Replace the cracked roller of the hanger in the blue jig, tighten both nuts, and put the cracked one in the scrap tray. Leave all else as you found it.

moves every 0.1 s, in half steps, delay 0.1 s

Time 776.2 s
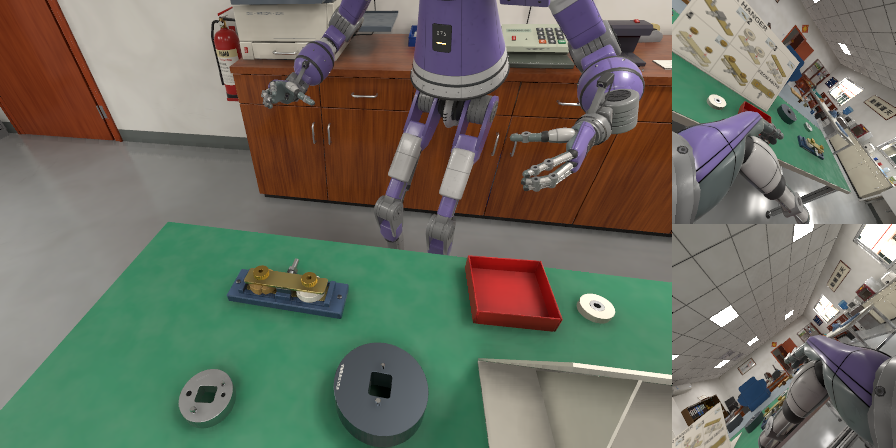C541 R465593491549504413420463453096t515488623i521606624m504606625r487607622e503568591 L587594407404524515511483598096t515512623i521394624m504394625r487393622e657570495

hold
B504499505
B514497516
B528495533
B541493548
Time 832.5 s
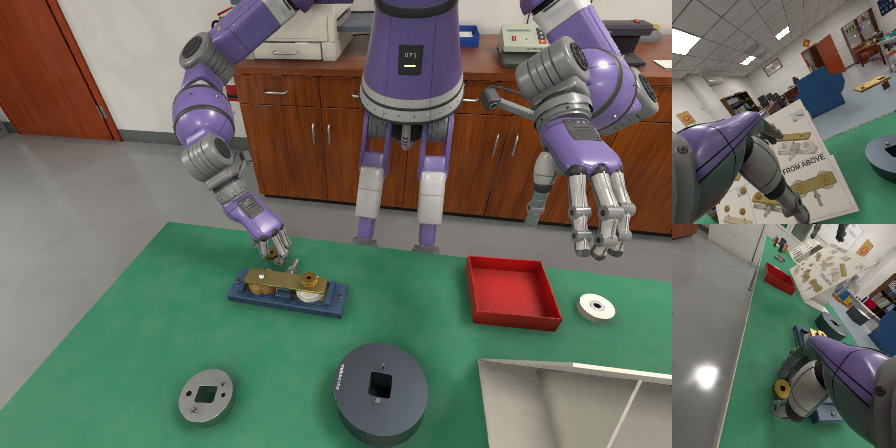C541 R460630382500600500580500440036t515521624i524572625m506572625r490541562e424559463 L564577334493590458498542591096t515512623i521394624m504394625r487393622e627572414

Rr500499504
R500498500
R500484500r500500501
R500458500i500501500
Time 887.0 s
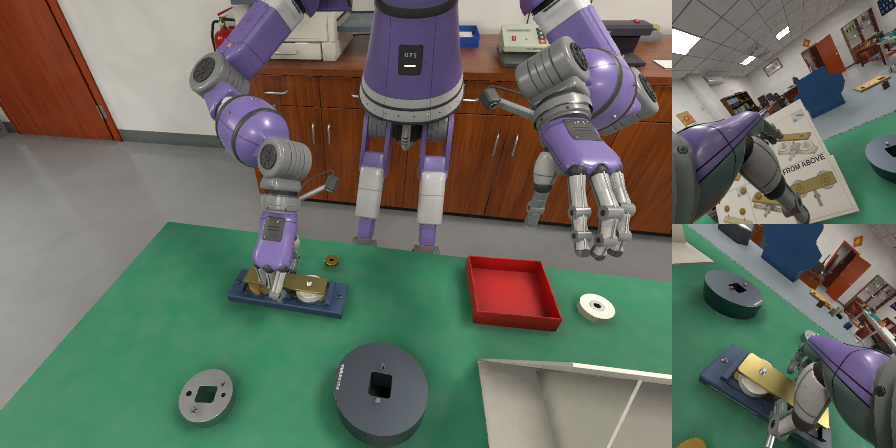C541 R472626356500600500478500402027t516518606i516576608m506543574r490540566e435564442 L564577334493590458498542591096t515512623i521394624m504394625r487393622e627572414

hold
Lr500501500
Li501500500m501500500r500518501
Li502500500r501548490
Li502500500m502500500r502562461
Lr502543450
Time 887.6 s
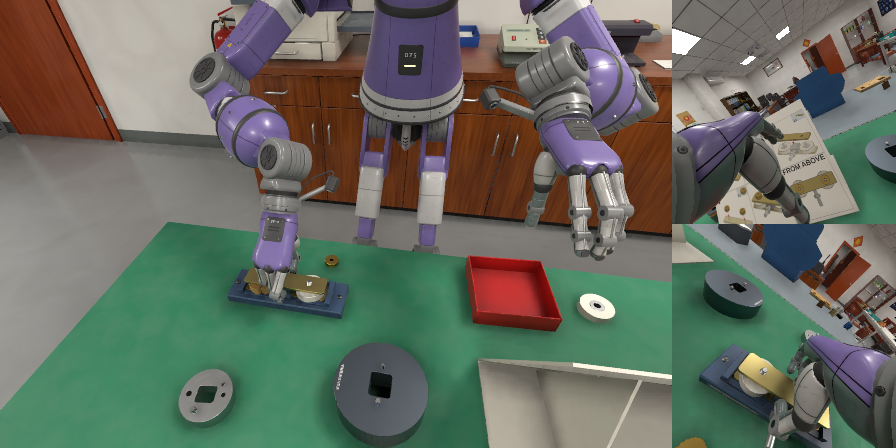C541 R472626356500600500479500402027t516518606i516576608m506543574r490540566e435564442 L564577334493590458498542591096t515512623i522395624m505394625r488430617e627572414

Lr502516458
hold
Lr500500493
Rt500501500i500498500
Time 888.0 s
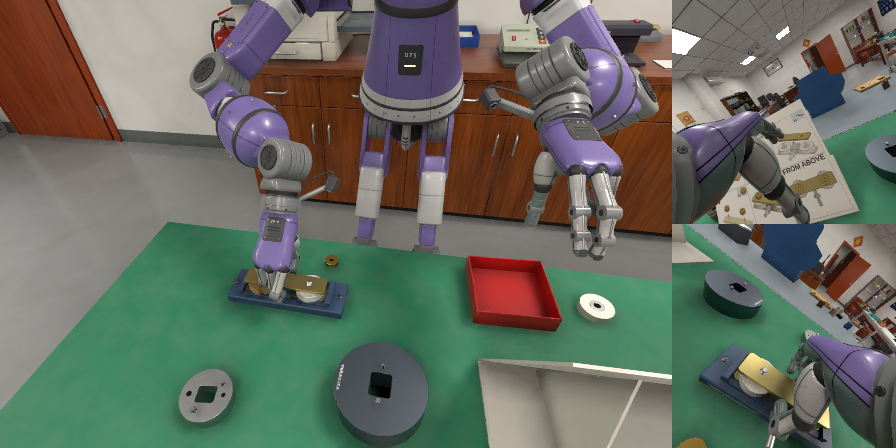C541 R472626356500600500479500402027t516518606i516576608m506543574r490540566e435564442 L564577334493590458498542591096t515512623i523394624m506394625r490460567e627572414

Rt501504500i501495500
Rt501505500
Ri501495500
Ri500495500
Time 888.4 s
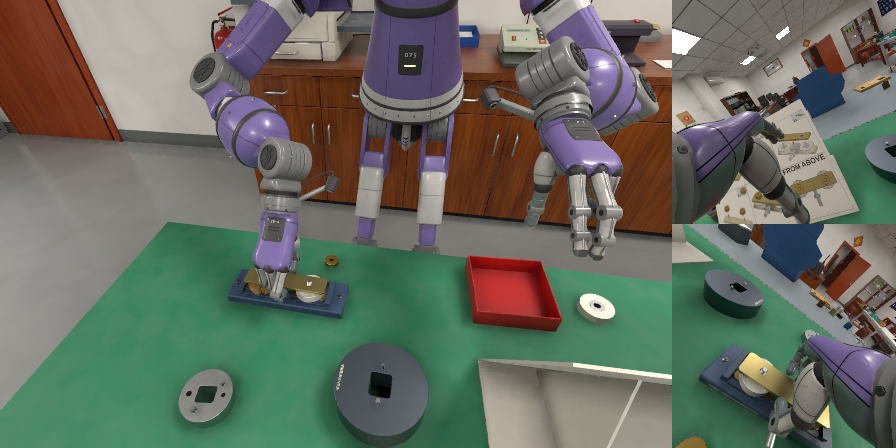C541 R472626356500600500479500402021t517521606i517572608m506543574r490540566e435564442 L564577334493590458498542591096t515512623i523394624m506394625r490460566e627572414

Rt499497500i500495500
Ri500495500
Rt500501500i500499499
Rt501506499i501497498m500500498r500500498
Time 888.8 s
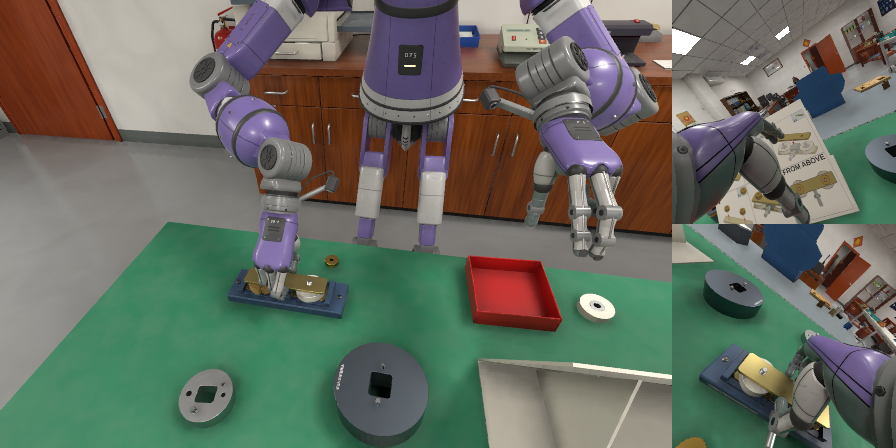C541 R472626356500600500479500402020t516520606i517567608m506543574r490540566e435564442 L564577334493590458498542591096t515512623i523394624m506394625r490460566e627572414

Rt501509498i501494497m500500497r500500497
Rm500500497r500500497
Rt500508498i501492497m500500497r500500497
Rm500500497r500500497
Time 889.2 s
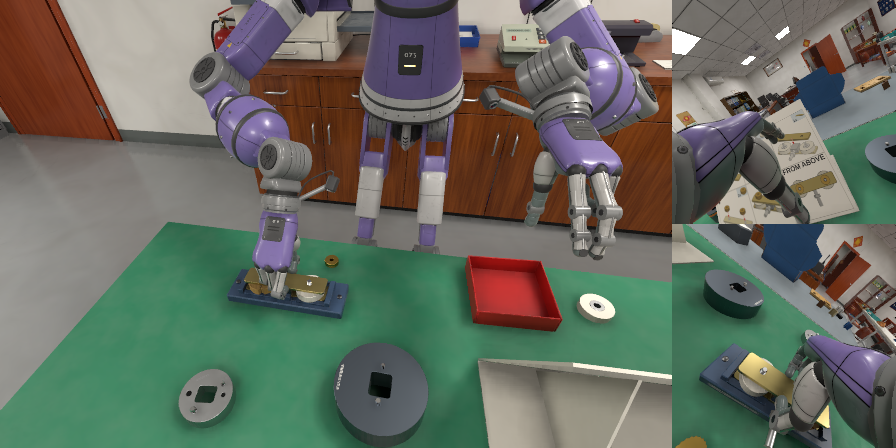C541 R472626356500600500479500402018t517523607i517567607m506543571r490540563e435564442 L564577334493590458498542591096t515512623i523394624m506394625r490460566e627572414

Rm500500497r500500497
Rm500500497r500500497
Lt500498501i500505501m500502500
R498492498m500500497r500501497 Lt500493501i500511501m500508500
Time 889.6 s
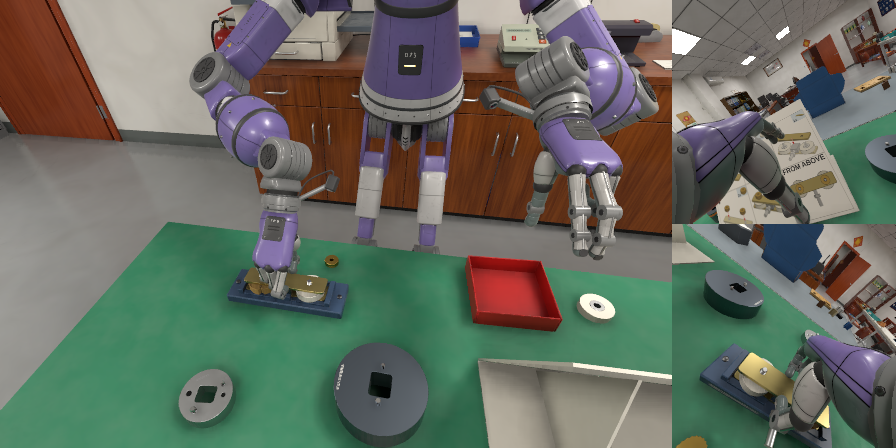C541 R472625356500600500479500402017t517523607i517567608m506543567r490540559e435564442 L564577334493590458498542591096t515512623i523395624m506394625r490460566e627572414

R498482498 Lt500489501i501514501m500512500
R500464498m500500497 Lt500487501i501512500m500512500
R498450502m500501498r500501499 L498500502t500488500i500504500m500511500
R476442510496500502500 L478506506504500502500t500495500i500503500m500505500
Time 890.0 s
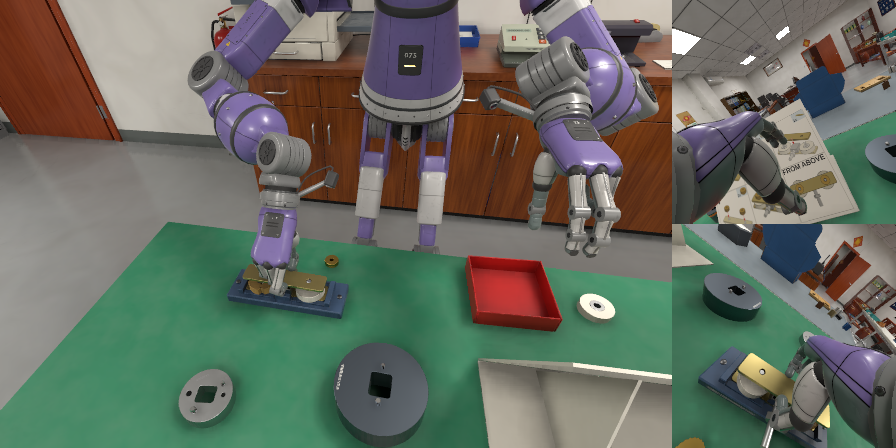C541 R472621356500600500479500402017t517524607i517567608m506544564r490541557e433562442 L564577334493590458498542591075t515499625i524411626m506407625r490460566e626572414

R450446522492500506500 L452516512506498504500t500499500i500501500m500501500
R420458536488500510500m500501499r500501499e446456560 L422526520508498508500t500492500i500506500m500504500r500500499
R402470546484500514500e444450578 L404532526510498510500t500498500i500501500m500502500r501500500
R394476550482500516500e448446588 L392536528512498510500t500491500i500504500m500505500r500500499
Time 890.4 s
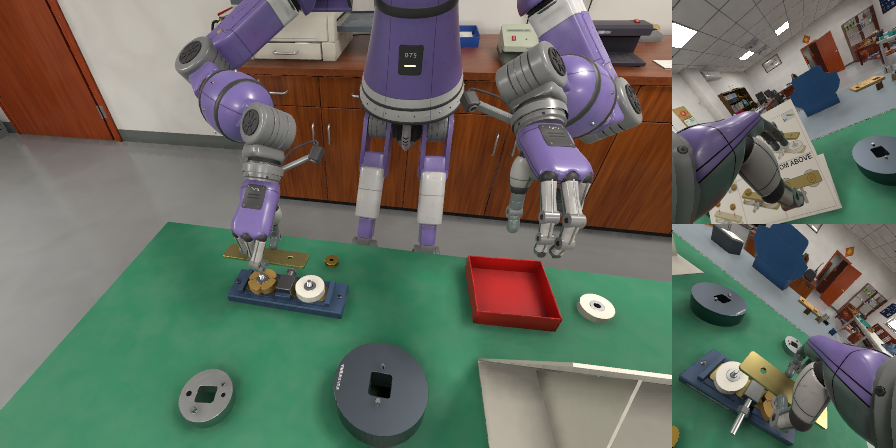C541 R460611361494600493479492403017t517524607i517567608m506545563r490543556e423554453 L552581337489592462495537593064t515492625i524414626m506412625r490460566e614578412

R390476552482500516500e454440590 L386538530514496512500t500502500i500498500m501500500r500500501
R390478552482500514500 L384538530514496512500m500499500
R390478550482500514500 L386538530512498512500
R394478550482498514500 L386538530512498512500e416510500
